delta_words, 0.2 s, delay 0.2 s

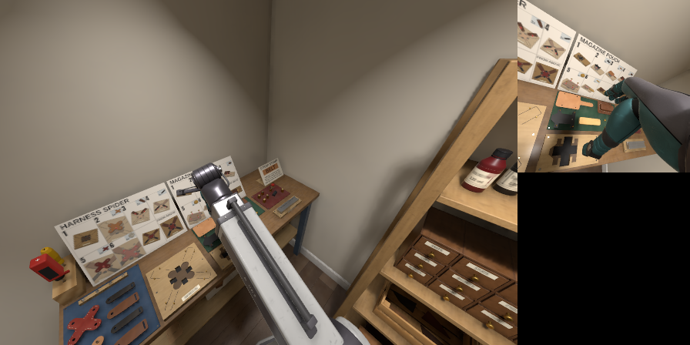R -201 499 518, 0 100 0, -30 0 95, 93, tips 15 -10 122, 21 103 119, 4 105 123, -13 105 119, -28 101 98. Base. Camera 1628, 0 56 83, 100 0 0

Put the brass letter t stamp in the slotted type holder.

R down 1 away 1 B571451458
